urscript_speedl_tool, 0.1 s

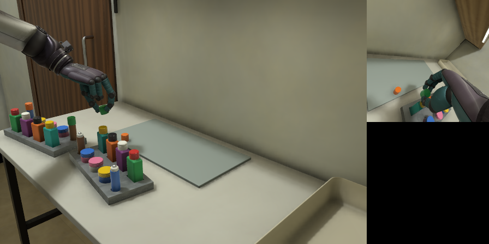R -217 294 851, 25 97 -2, 96 -25 -16, 15, tips 15 32 124, 24 62 125, 6 63 125, -10 43 56, -22 41 51. Base. Camera 430, 0 37 93, 100 -1 0

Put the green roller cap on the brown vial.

speedl(in_tool([-0.115, -0.132, 0.028, -0.14, 0.01, 0.00]), a=5)
rq_move(255)
set_thumb([0.000, 0.000, 0.000])
set_index([0.000, 0.000, 0.000])
set_middle([0.000, 0.000, 0.000])
set_ring([0.000, 0.000, 0.000])
set_little([0.000, 0.000, 0.000])
set_base([0.000, 0.000, 0.00])
